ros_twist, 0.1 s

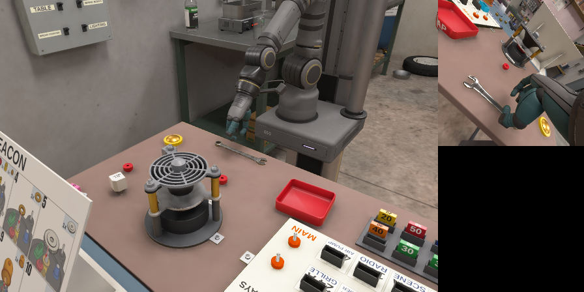R 432 18 43, 3 0 -100, 100 2 3, 13, tips 14 21 90, 14 58 91, 5 37 62. Base. Camera 1027 454 470, -65 -55 -52, -64 77 -2

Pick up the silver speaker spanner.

twist: {linear: {x: 0.003, y: 0.004, z: -0.024}, angular: {x: -0.02, y: -0.02, z: -0.01}}
gripper: {position: 0.013}
thumb: {thumb_x: 0.000, thumb_y: 0.000, thumb_z: 0.000}
index: {index_x: 0.000, index_y: 0.000, index_z: 0.000}
middle: {middle_x: 0.000, middle_y: 0.000, middle_z: 0.000}
cmd_vel: {linear: {x: 0.000, y: 0.000}, angular: {z: 0.00}}
